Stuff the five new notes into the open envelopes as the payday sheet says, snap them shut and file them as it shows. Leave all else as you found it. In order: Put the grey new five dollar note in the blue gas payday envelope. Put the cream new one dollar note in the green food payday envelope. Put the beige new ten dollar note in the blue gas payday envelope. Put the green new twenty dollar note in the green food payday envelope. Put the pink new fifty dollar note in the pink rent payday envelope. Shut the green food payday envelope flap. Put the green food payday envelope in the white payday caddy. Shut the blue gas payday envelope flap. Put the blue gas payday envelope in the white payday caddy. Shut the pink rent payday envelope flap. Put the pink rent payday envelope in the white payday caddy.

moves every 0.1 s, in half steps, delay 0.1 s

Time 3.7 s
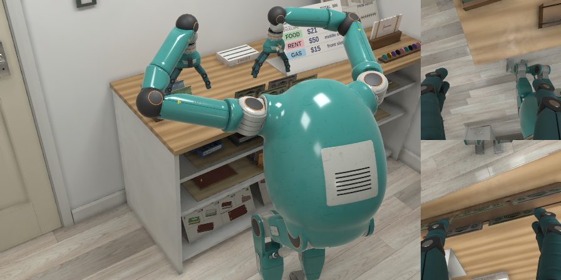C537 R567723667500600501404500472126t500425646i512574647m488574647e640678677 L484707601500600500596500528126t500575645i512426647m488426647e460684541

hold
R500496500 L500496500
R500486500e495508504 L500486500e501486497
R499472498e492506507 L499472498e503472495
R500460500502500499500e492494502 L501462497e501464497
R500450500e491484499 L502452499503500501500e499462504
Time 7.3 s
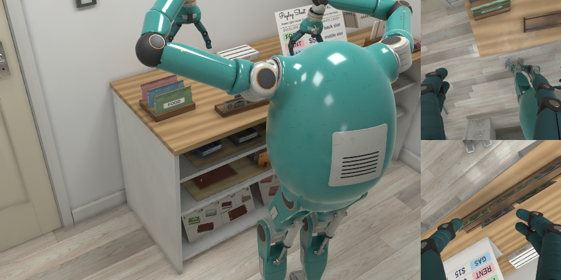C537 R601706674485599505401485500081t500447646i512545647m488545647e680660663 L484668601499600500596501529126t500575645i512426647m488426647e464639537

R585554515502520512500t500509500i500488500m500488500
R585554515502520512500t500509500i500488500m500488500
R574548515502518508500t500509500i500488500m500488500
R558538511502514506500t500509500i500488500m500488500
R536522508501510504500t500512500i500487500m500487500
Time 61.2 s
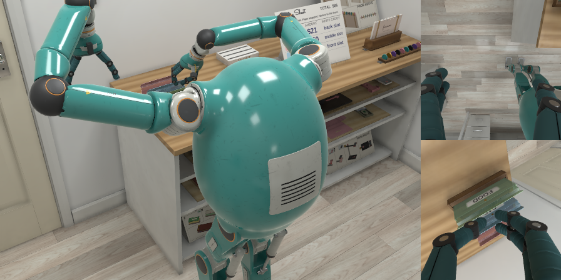C537 R477724646457587524411462475012t500485645i512514646m488514647e573668649 L417668543499600500586501550126t500575645i512426647m488426647e413639476

R596498539495504497500e596480499
R596500539495504497500
R596500539494504495500
R594500540494504495500
R597500541495504497500
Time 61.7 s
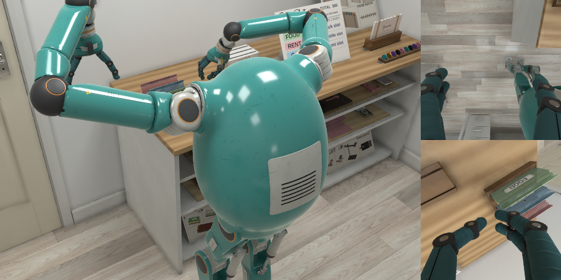C537 R503723657460589521409464480012t500485645i512514646m488514647e599663648 L417668543499600500586501550126t500575645i512426647m488426647e413639476

R596500539495504497500
R596500539494504495500
R594500540494504495500
R597500541495504497500e565472461
R597500541495504497500
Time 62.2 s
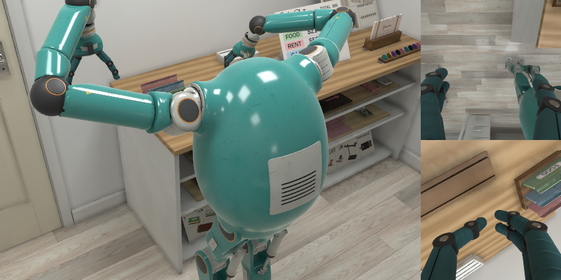C537 R530723668463591518407465485012t500485645i512514646m488514647e621659640 L417668543499600500586501550126t500575645i512426647m488426647e413639476

R596498539494504495500
R596502539494504495500
R595500541497504497500
R597500541497504497500
R597500541494504495500
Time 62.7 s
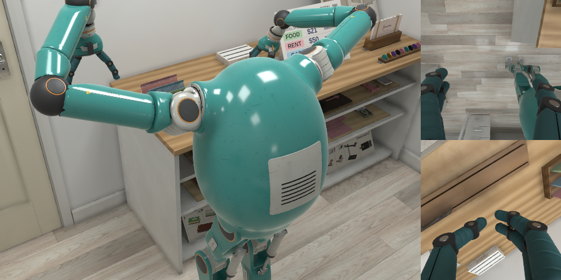C537 R556723679466593516406467490012t500485645i512514646m488514647e635653629 L417668543499600500586501550126t500575645i512426647m488426647e413639476

R596500539494504495500
R596500539495506497500
R591506536495504497500
R584518534497504497500
R560536525497502497500
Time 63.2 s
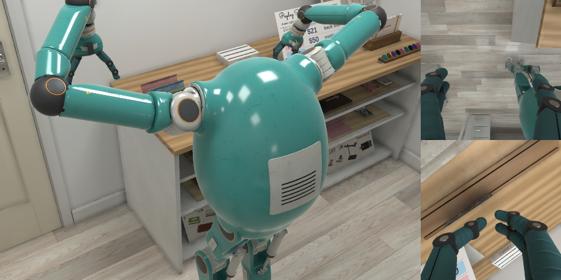C537 R582724689469594512405469495012t500485645i512514646m488514647e641650623 L417668543499600500586501550126t500575645i512426647m488426647e413639476

R531552513
R512558505
R503552501e493512511
R500530500
hold
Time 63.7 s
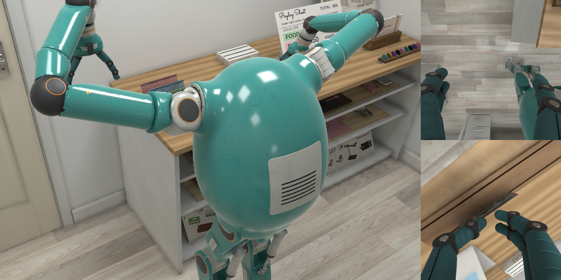C537 R588737692470595511405470496012t500485645i512514646m488514647e641654625 L417668543499600500586501550126t500575645i512426647m488426647e413639476

hold
hold
R498518501500502500500
R497532503
R497536503
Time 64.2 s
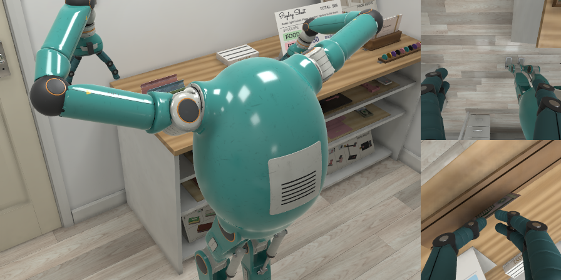C537 R588740692470595511405470497012t500485645i512514646m488514647e640654625 L417668543499600500586501550126t500575645i512426647m488426647e412639476

R497530503
R497528503
R499526503
R501518502
hold
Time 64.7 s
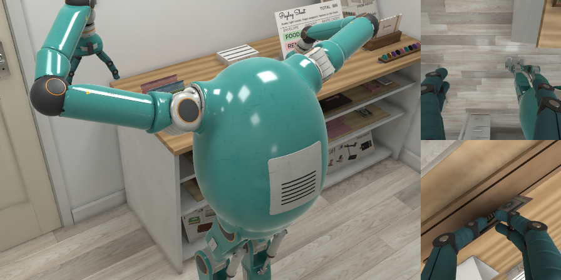C537 R587748693470595511405470497012t500485645i512514646m488514647e638659628 L417668543499600500586501550126t500575645i512426647m488426647e412639476

hold
Rt500504500i500496500m500495500
Rt500505500m500494500
Ri500496500
Rt500505500i500495500m500494499
Rt500505500i500495500m500495499
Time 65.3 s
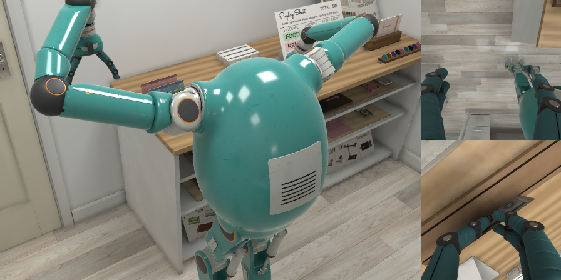C537 R587748693470595512405470497003t500489645i512510646m488509647e638659628 L417668543499600500586501550126t500575645i512426647m488426647e412639476

Rt500505500i500495500m500496500
Rt500505500i500495500m500495500
Rt500505500i500495500m500495500
Rt500505500i500495500
Rt500506497i500496498m500494497
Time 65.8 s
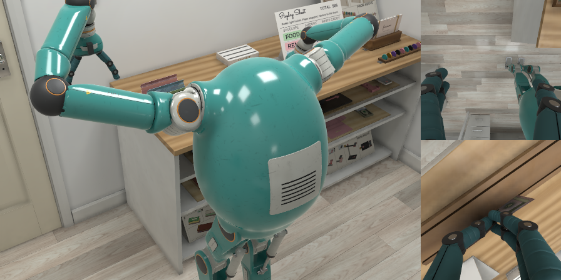C537 R587748693470595512405470497000t500494646i512504647m488505648e638659628 L417668543499600500586501550126t500575645i512426647m488426647e412639476

Rt500515492i500489495m500486494
Rt500523486i500483491m500479489
R498478501t500525485i500482491m500478489
R498444501
R498412501
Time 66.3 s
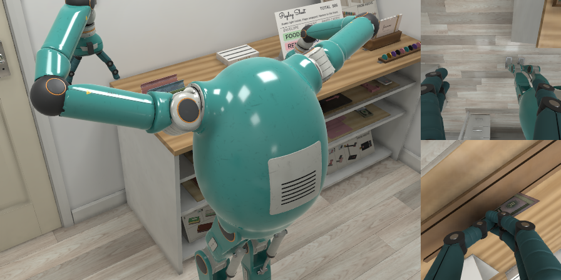C537 R587744693470595512405470497000t500498645i512500646m488503647e638658628 L417668543499600499586501550126t500575645i512426647m488426647e412639476

R497398499
R482396495
R460404494503500501500
R435428487504498501500
R412452481505498503500
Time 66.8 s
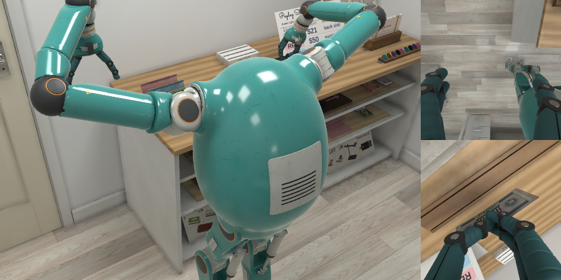C537 R581718692469594513405470496000t500498645i512500646m488502647e641650623 L417668543499600500586501550126t500575645i512426647m488426647e412639476

R399476477506498505500e476498524
R392490477506498505500
R392498477506498505500
R392504475506498505500
R394502477506498505500
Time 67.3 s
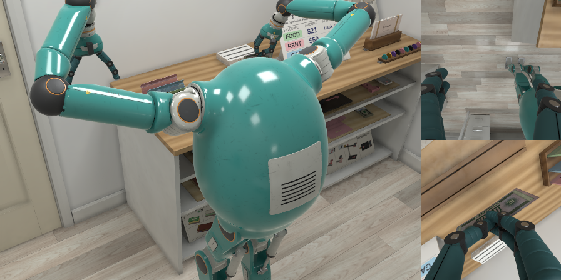C537 R553714685466593517406467493000t500498645i512500646m488502647e634651630 L417668543499600499586501550126t500575645i512426647m488426647e413639476

R392500475506498505500
R392500477506498505500
R392502475506498505500
R394502477506498505500e428512537
R394502477506498505500e422508533
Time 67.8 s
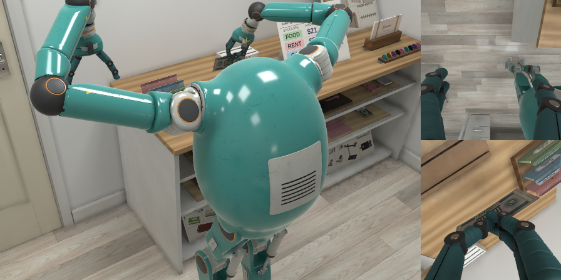C537 R524714679463590521407464490000t500498645i512500646m488502647e618656641 L417668543499600499586501550126t500575645i512426647m488426647e413639476

R394500477508498504500
R394498475508498504500
R394506475506498505500
R394502477506498505500
R394500477508498504500
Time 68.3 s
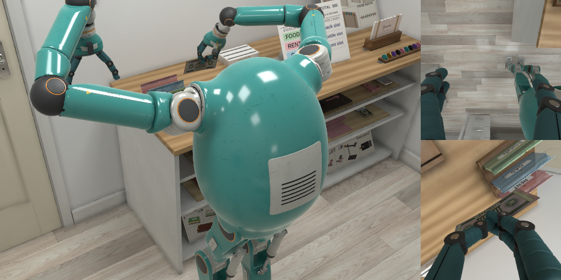C537 R494714673459588526409462486000t500498645i512500646m488502647e595660649 L417668543499600499586501550126t500575645i512426647m488426647e413639476

R394502477508498504500e403504503
R394502477506498505500
R394500477506498505500
R405498479506498505500
R426500484505498503500
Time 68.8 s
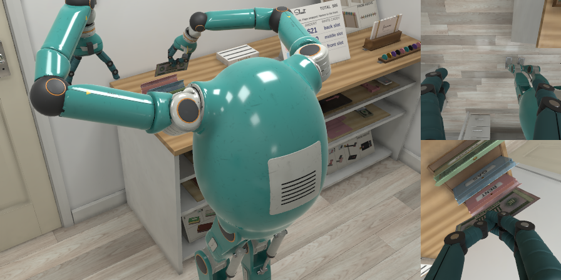C537 R465714666456585530410460482000t500498645i512500646m488502647e568662649 L417668543499600500586501550126t500575645i512426647m488426647e412639476

R453502490
R480500496503500501500
hold
R502500499501500502500
hold
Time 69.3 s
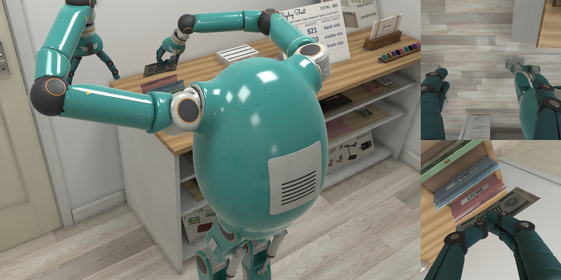C537 R457714664455584531411459481000t500498645i512500646m488502647e558663646 L417668543499600500586501550126t500575645i512426647m488426647e412639476

hold
hold
R504508492509504495500
R506518486519506488500
R505524482522508485500
R502528487521510487500e464494486
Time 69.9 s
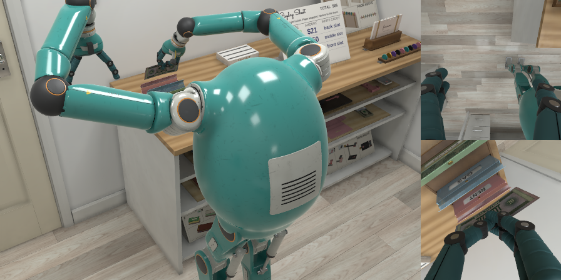C537 R458716663459583538409464481000t500498645i512500646m488502647e556663645 L417668543499600500586501550126t500575645i512426647m488426647e412639476

R498530494515508489500
R494530502508504491500
R495520504
R499508503
hold
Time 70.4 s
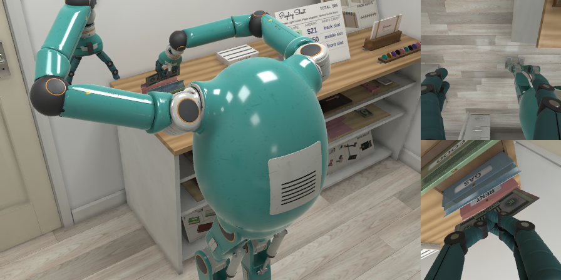C537 R457723662469581549405474483000t500498645i512500646m488502647e549664642 L417668543499600499586501550126t500575645i512426647m488426647e412639476

hold
hold
R496506508500496500500
R492510515499492503500
R491516518
R490516516
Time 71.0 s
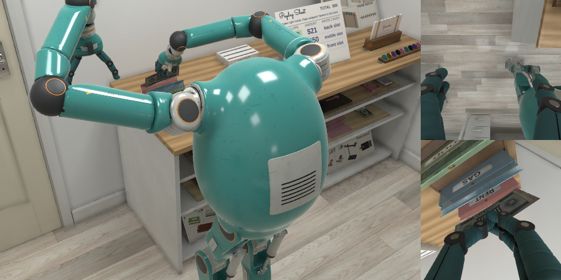C537 R456725664467581548406474480000t500498645i512500646m488502647e549665643 L417668543499600500586501550126t500575645i512426647m488426647e412639476

R491518511
R492520509
R497520505498500501500
R501516504496498501500
R502512506491496505500
